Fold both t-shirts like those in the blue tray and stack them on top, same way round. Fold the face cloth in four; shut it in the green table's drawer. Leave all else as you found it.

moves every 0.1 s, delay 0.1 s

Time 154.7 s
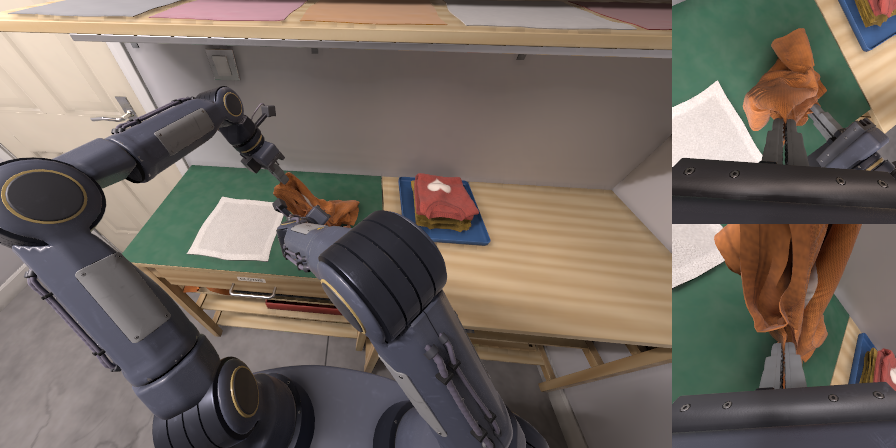C549 R484641372512563577563436543003e509553277 L463611381538591517574480436003e414553297 E509549

R509489491496496500500 L502496491497487501500
R510489491496496500500 L503495490497486501500
R510489491496497499500 L504495490497486501500
R510489491496496499500 L503495491497486501500
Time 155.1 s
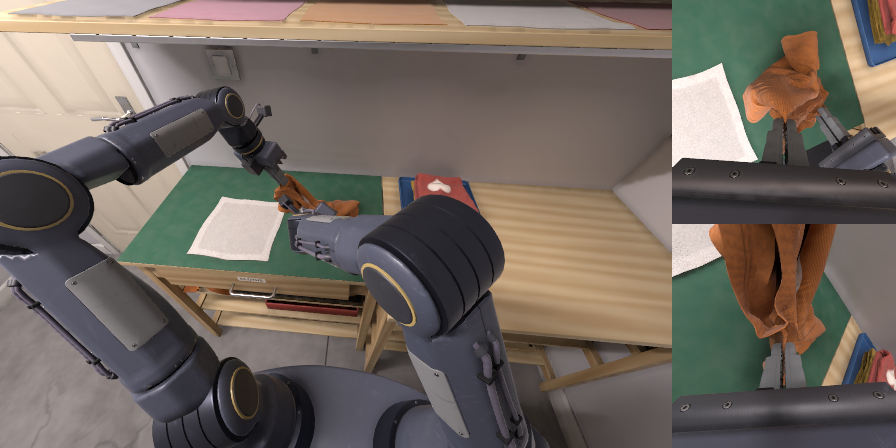C549 R488637369508567574560438550003e518547276 L463610378534592519585478453003e416549293 E509549

R510489491496496499500 L504496491497487500500
R510489491496496499500 L505495491497486500500
R510489491496496499500 L505495491497486501500
R510488492496496499500 L505495491497486501500
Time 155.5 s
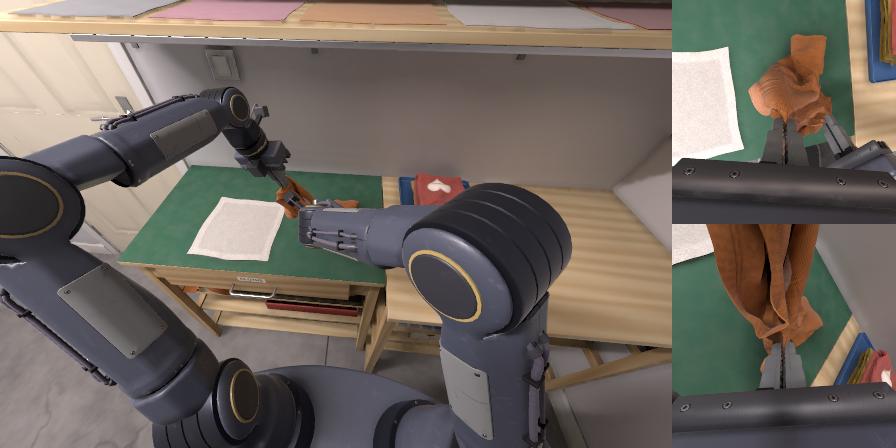C549 R492633366505571570556440557003e527543275 L465608374529593522593477472003e418546289 E509549

R511488492496496499500 L506496490497486501500
R510489491496496499500 L506495490497486501500
R509488491496496500500 L505494491497486501500
R510488492496497500500 L505495491496486500500
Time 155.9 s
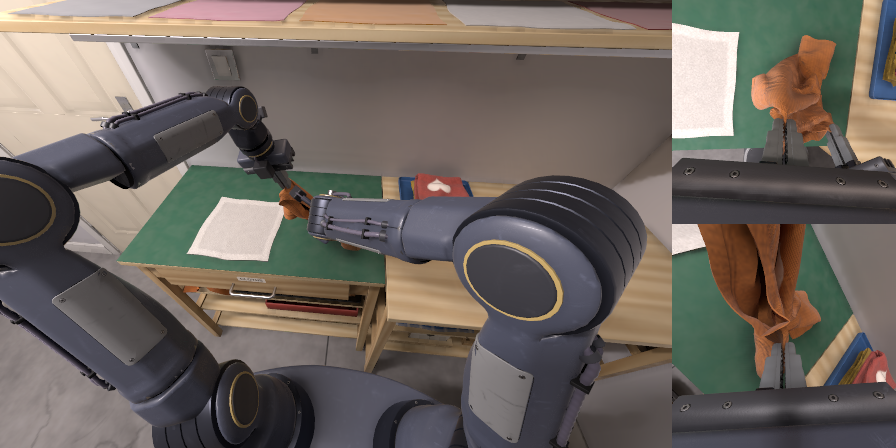C549 R496628363502575566552443563003e536540274 L467607371523594523597478492003e421544286 E509549

R510488492496497499500 L506496491497487500500
R509488492496496499500 L505495490497487501500
R509487491496496499500 L505494490497486501500
R509488491496496499500 L504494490497486500500
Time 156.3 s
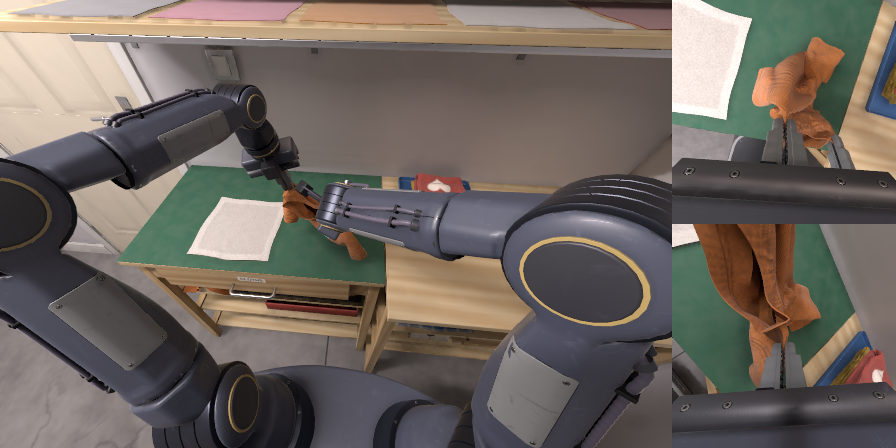C549 R499624360499578562548446569003e545538272 L469605368518596523597479512003e423543284 E509549

R509488492496496499500 L504495491497486499500
R509488492496496499500 L504495490497486497500
R508487492496496499500 L505495490498486496500
R507488491496496499500 L505494490498487496500
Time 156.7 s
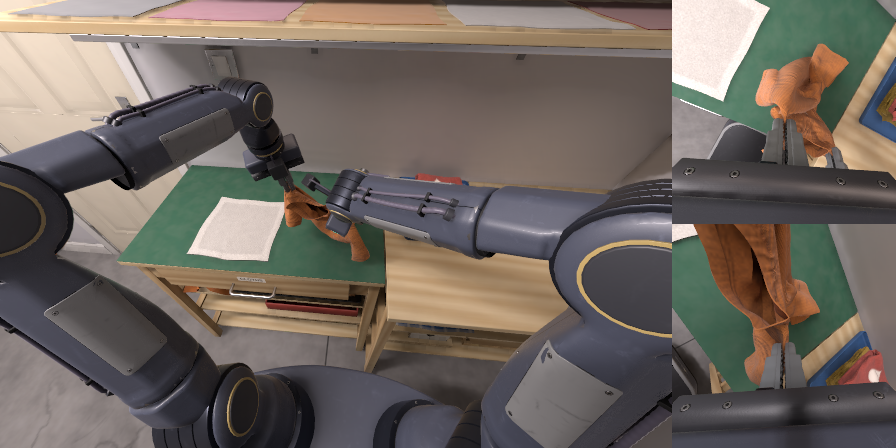C549 R503619357497582557543449575003e552537270 L470603364515596522592478532003e424542283 E509549

R508487491496496499500 L504494491498487497500
R508487492496496499500 L504494491498487497500
R508487492495496499500 L504494491498486497500
R508487491495496499500 L505494490498486496500
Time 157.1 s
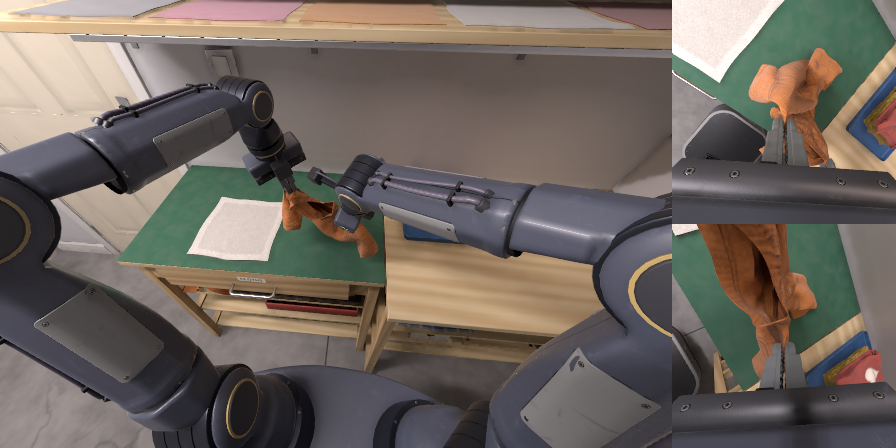C549 R506614354495585552538453580003e557537268 L472601361516596522583475549003e424540279 E509549

R508487491496496500500 L504494490498487496500
R507487491496496500500 L504494490498486496500
R507487491496496499500 L504494491497486497500
R507487491496496499500 L504494491497486497500
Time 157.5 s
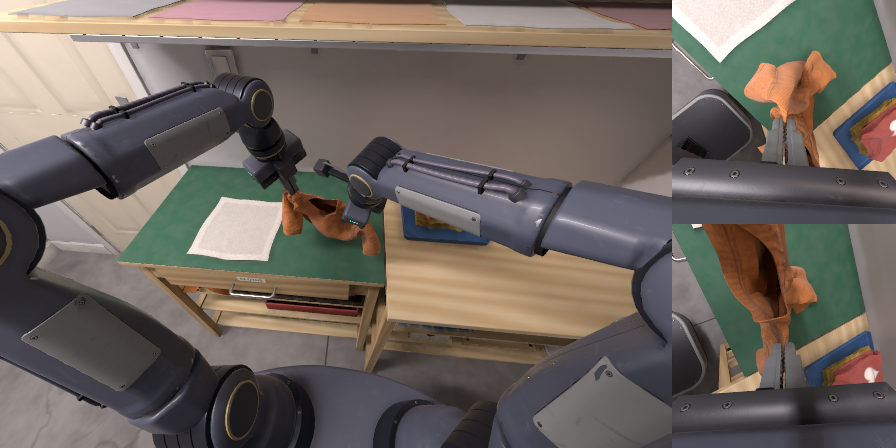C549 R509609351493588547533458584003e562537265 L473599357517596523570472565003e424539276 E509549

R507486492496496499500 L504494491498487497500
R507486492495496499500 L504493490498487496500
R507487492495496499500 L504493491498487496500
R507487492496496499500 L504494491498487497500
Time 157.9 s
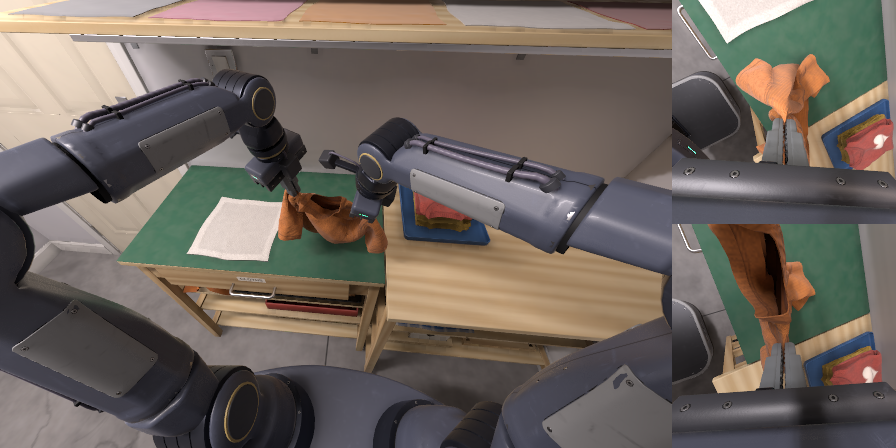C549 R512603347492591541527463589003e565536263 L475597354517596523555472579003e424539274 E509549

R506487492497496499500 L504495491498488497500
R505488492497497499500 L503494492498489497500
R505490493497497499500 L502494493498489497500
R505490494497497499500 L503495493498490497500
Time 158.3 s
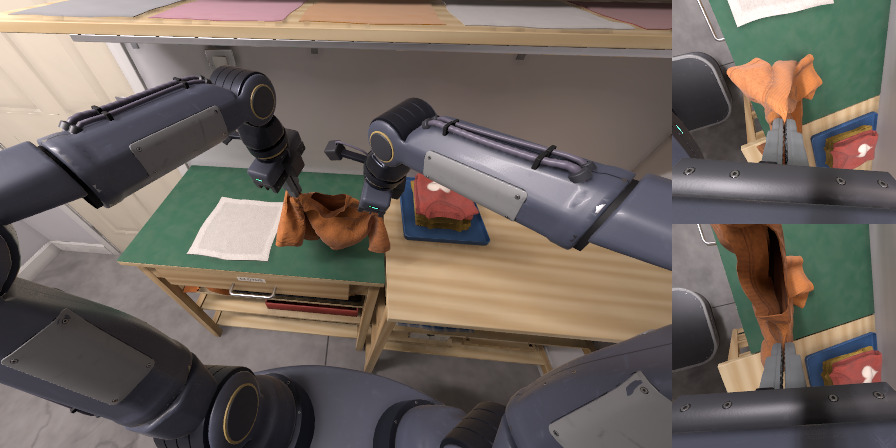C549 R514598345491593535522467592003e567536262 L476595351517596523539472588002e424538271 E509549

R505491494497497500500 L503496493499491498500
R504491494497498500500 L502496494499492498500
L501497496
hold
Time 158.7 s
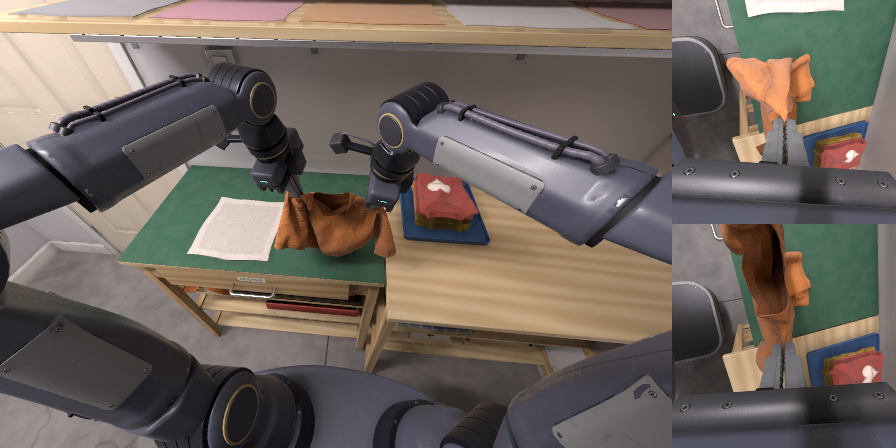C549 R516595343490595531519471594003e568536261 L477593349518596523526473593002e424538269 E509549

hold
R500499499
hold
hold
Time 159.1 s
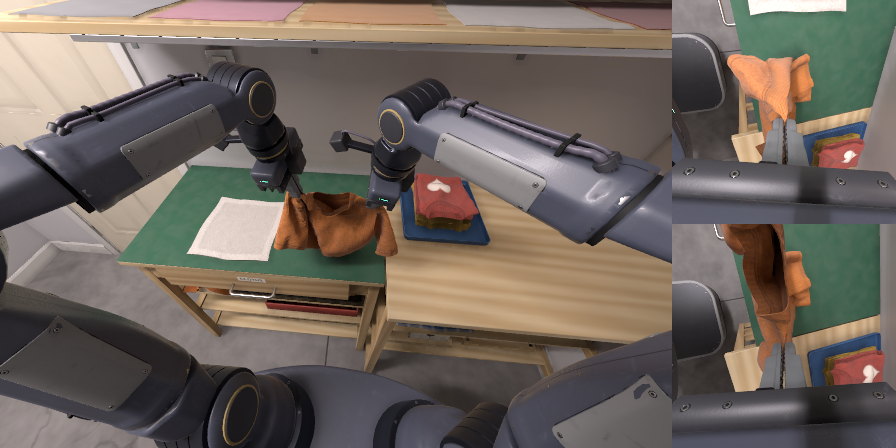C549 R516594342490595530518472594003e568536261 L477593348518596523525473593002e424538269 E509549

hold
R499499499
hold
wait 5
R502497497499499500500 L501498497500497500500
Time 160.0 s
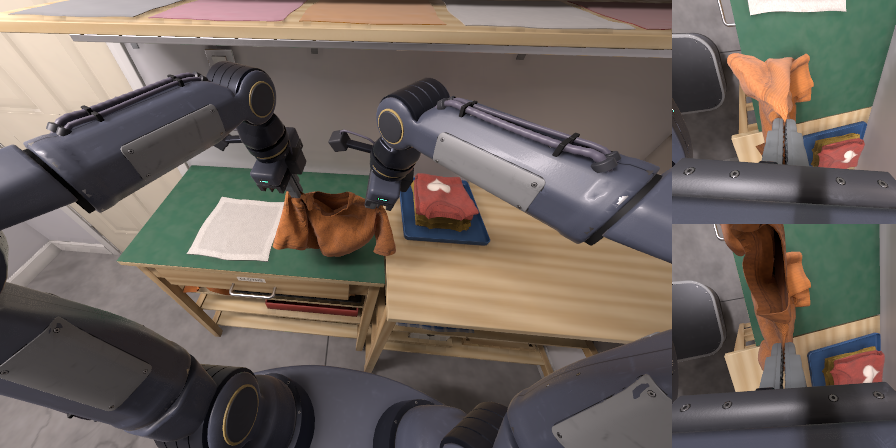C549 R516594342490595531518472594003e567536261 L477593348518596523525473593002e424538269 E509549

R503495496499498499500 L502497496499495499500
R503493496499498499500 L502496495499494499500
R502494496499498499500 L501497496499495498500
R502496497498499500500 L501497497500496499500
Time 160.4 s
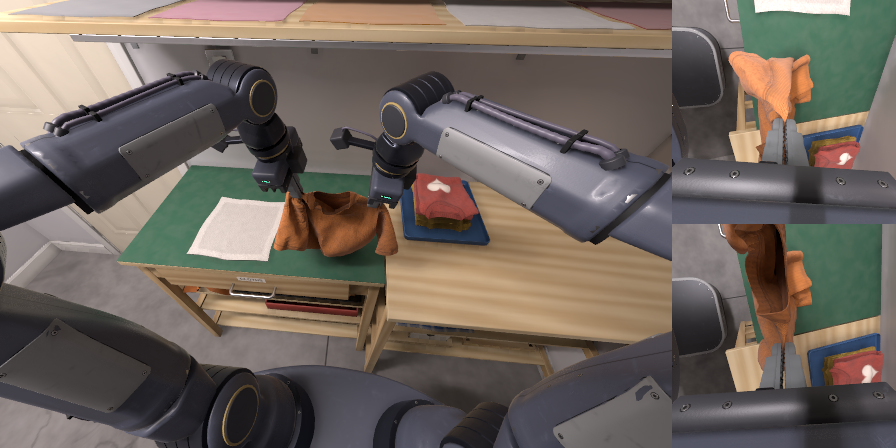C549 R516592341490595529516473595003e568536261 L477592347517596523519474595002e424538269 E509549

R502497497 L501498497500497499500
R501498498 L501498498500498500500
R500498498500499500500 L500499498
R500499499
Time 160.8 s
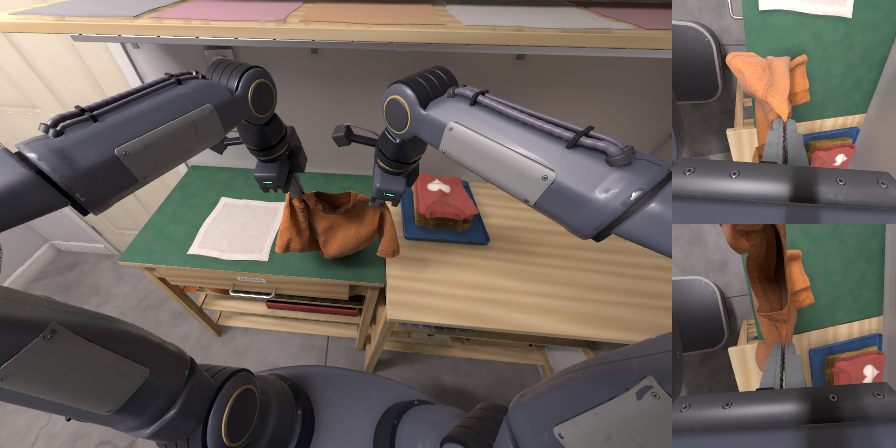C549 R517592341490596527515474595003e568536261 L478591347518596524515474595002e424538268 E509549

hold
hold
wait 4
R500495499e499495500 L500495499e499496502
R500489499e499488500 L500489499e499489502
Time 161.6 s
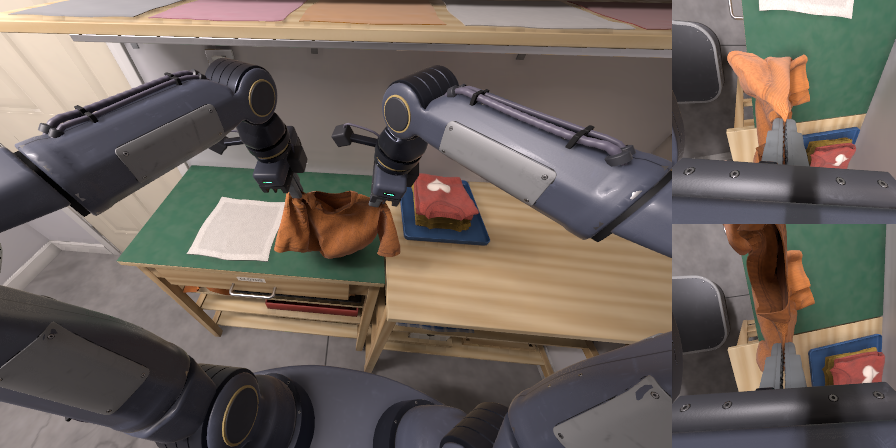C549 R517592341490596527515474596003e568536261 L478591347518596523515474595002e424538268 E509549

R500481499e500481500 L500482499e500481501
R500477498e500478500 L501477499e500478501
R500471498e500477500 L501471499e500477501
R500472499e500478500 L500472499e500478501
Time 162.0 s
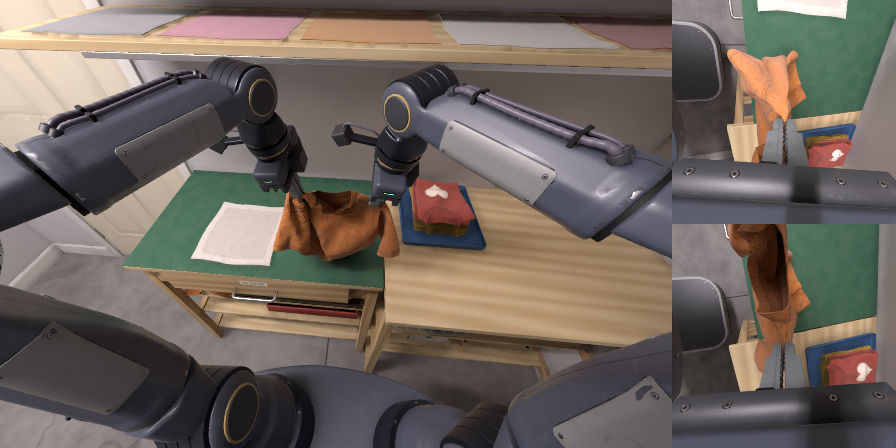C549 R517591341490596527515474595003e568537260 L478591347518596524515474595002e423539268 E509549

R501475499e500478500 L500475498e500478500
R501478499e500478500 L500478499e500478500
R500478499e500478500 L500478499e500478500
R500476499e500478500 L500476499e500478501
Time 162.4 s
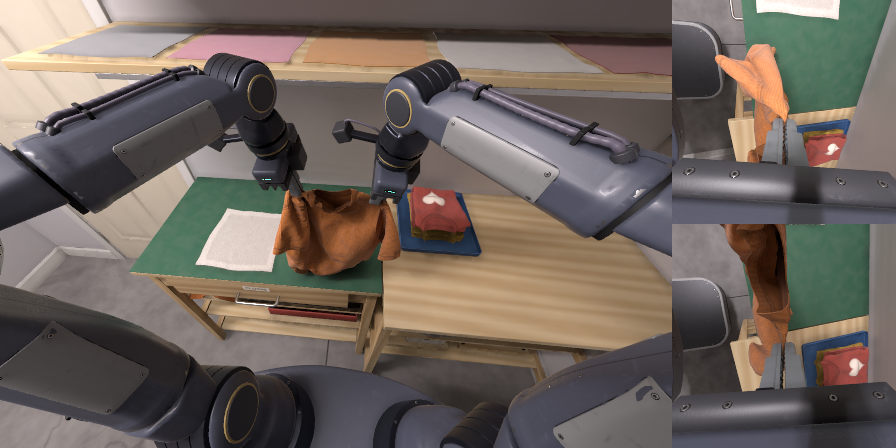C549 R517590341490596527515474595003e568537260 L478590347518596523515474595002e424539268 E509549

R500478498e500478500 L500477499e500478501
R500478498e500478500 L500478499e500478501
R500478499e500478500 L500478499e500478500
R500478499e500478501 L500478499e500478500
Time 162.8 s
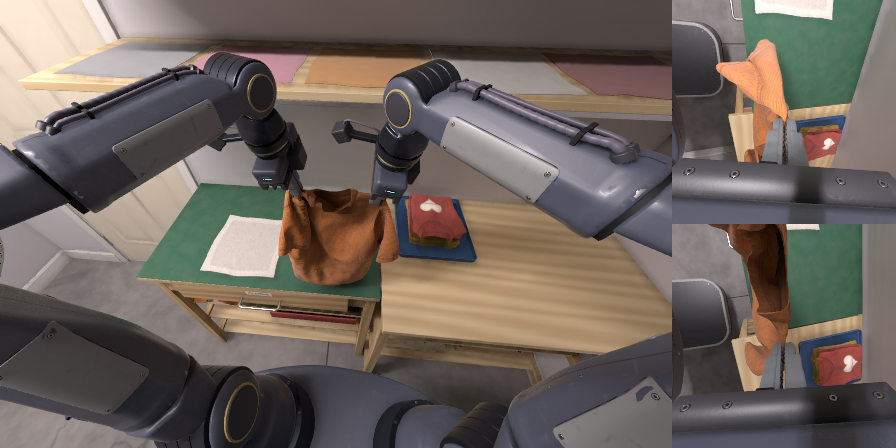C549 R517590341490596527515474595003e568537260 L478590347518596523515474595002e423539268 E509549

R500480499e500478501 L501479499e500478500
R501484499e500478500 L501484498e500478500
R501491499e500486500 L500491498e500486500
hold
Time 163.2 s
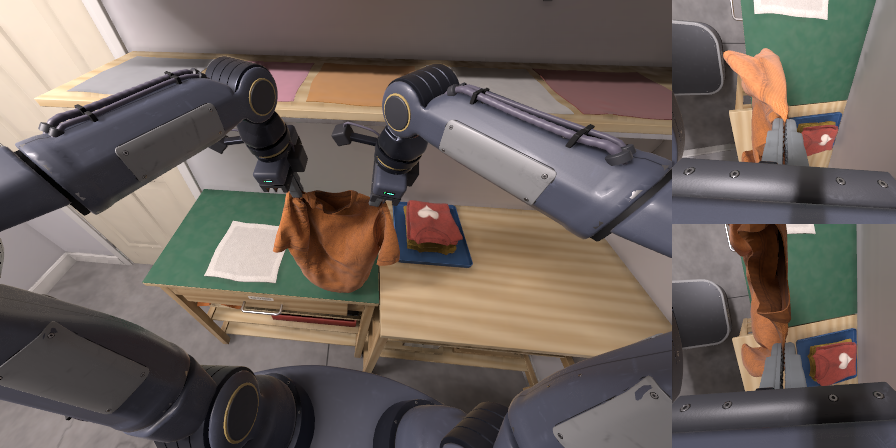C549 R517592341490596527515474596003e568537260 L478592347518596523515474595002e424539268 E509549

L500499499
hold
hold
hold
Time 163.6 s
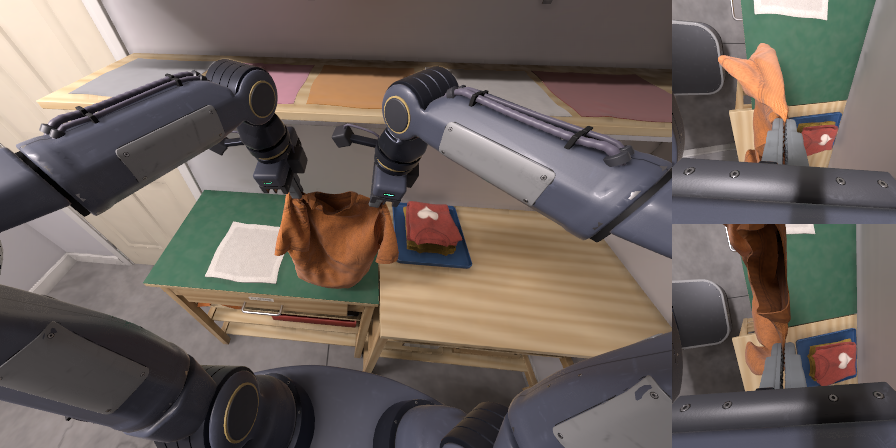C549 R517592341490596527515474596003e568536260 L478592347518596523515474595002e423538268 E509549

hold
hold
hold
hold
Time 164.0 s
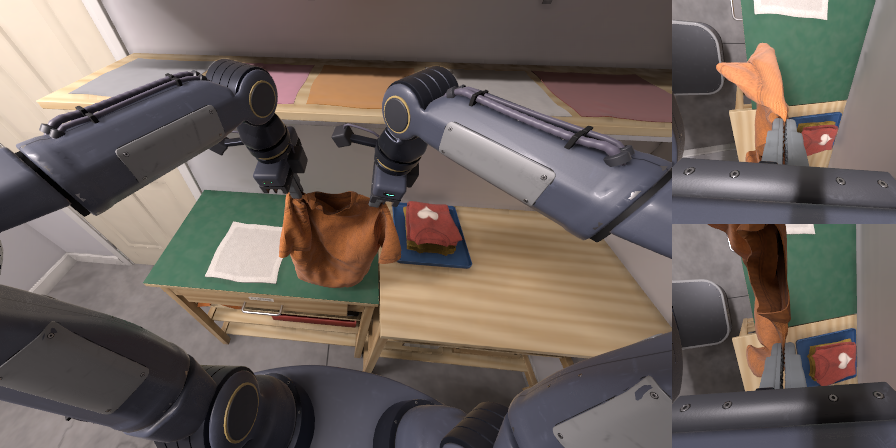C549 R517592341490596527515474596003e568536260 L478592347518596523515474595002e423538268 E509549

hold
hold
hold
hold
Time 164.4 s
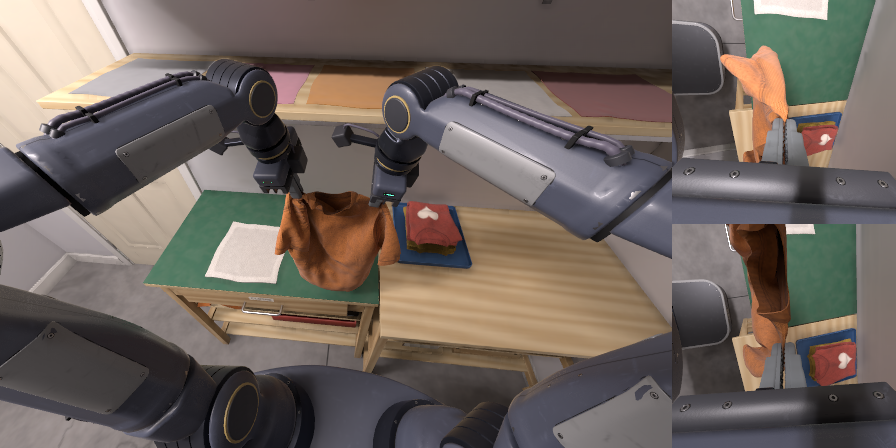C549 R517592341490596527515474596003e568536260 L478592347518596523515474595002e423538268 E509549

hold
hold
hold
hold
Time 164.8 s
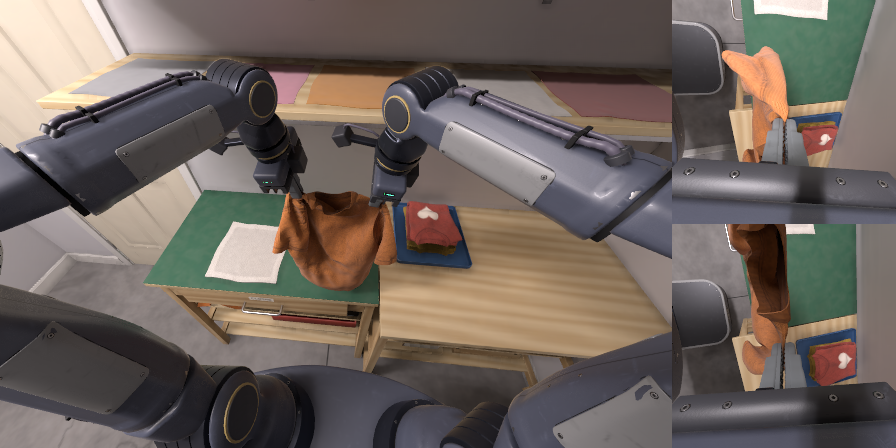C549 R517592341490596527515474596003e568536260 L478592347518596523515474595002e423538268 E509549

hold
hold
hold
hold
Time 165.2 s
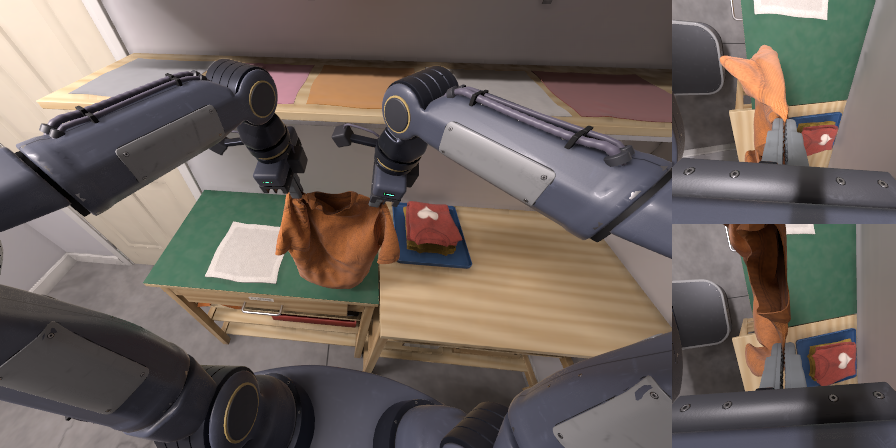C549 R517592341490596527515474596003e568536260 L478592347518596523515474595002e423538268 E509549

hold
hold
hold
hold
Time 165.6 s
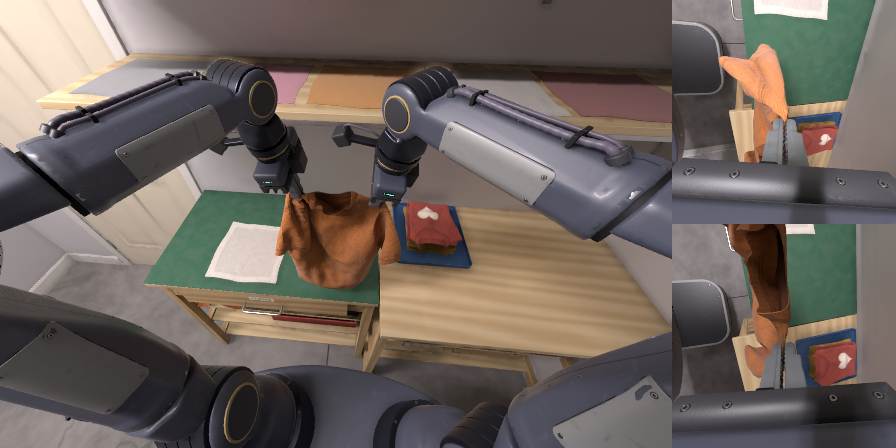C549 R517592341490596527515474596003e568536260 L478592347518596523515474595002e423538268 E509549

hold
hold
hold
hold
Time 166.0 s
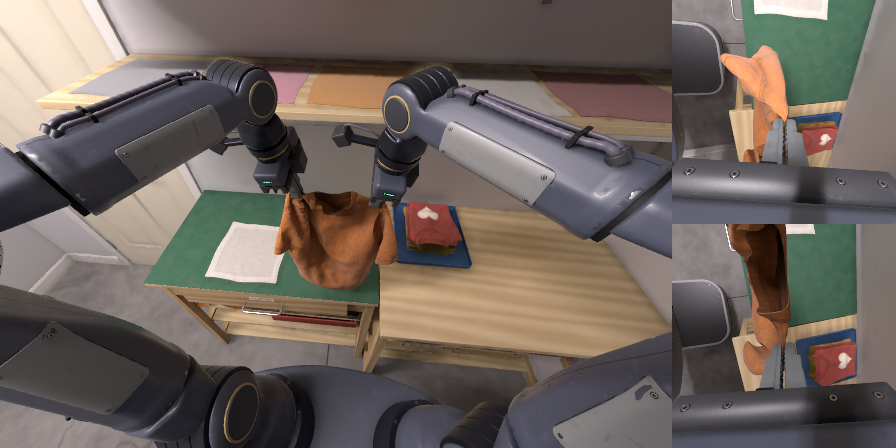C549 R517592341490596527515474596003e568536260 L478592347518596523515474595002e423538268 E509549

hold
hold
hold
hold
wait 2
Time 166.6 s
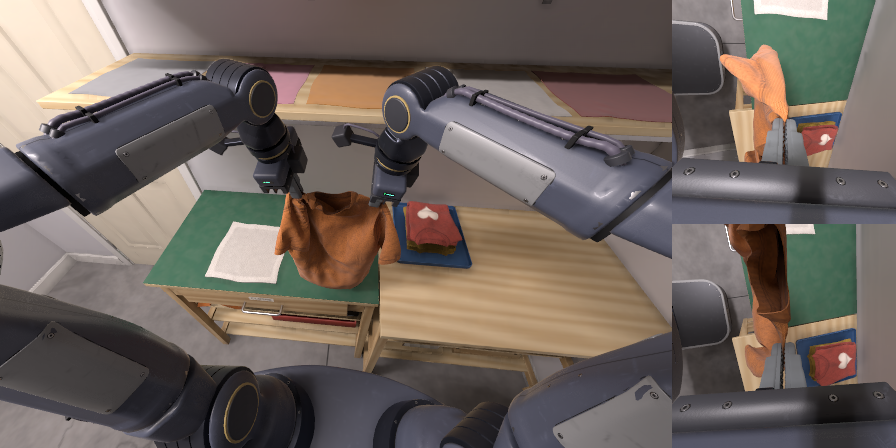C549 R517592341490596527515474596003e568536260 L478592347518596523515474595002e423538268 E509549

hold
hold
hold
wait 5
R505495496 L504495497
